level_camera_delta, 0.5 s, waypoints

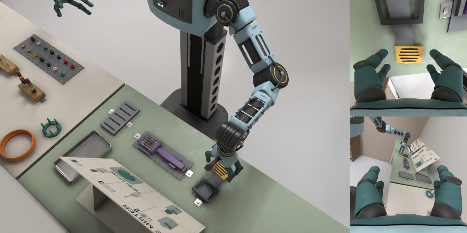R -419 775 1044, 62 15 -77, -66 -43 -62, 112, tips 19 -66 131, 19 66 131, -19 66 131, -19 -66 131. L 137 1012 469, 0 100 3, -67 -2 74, 83, tips 19 50 131, 19 -49 131, -19 -50 131, -19 50 131. Base. Camera 1920, -2 83 56, 100 3 0

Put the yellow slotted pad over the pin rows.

R500500500500500500500 L501532503499500500501t500500500i500500500m500500500r500500500 B500500500
